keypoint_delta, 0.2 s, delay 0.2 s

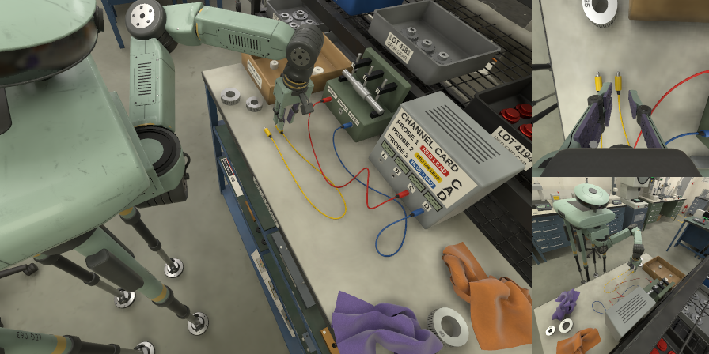R 93 591 590, -5 99 11, 90 0 44, 27. Base. Camera 651, 5 84 55, 100 -6 0

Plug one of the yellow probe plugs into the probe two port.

R497504500500500500499500501
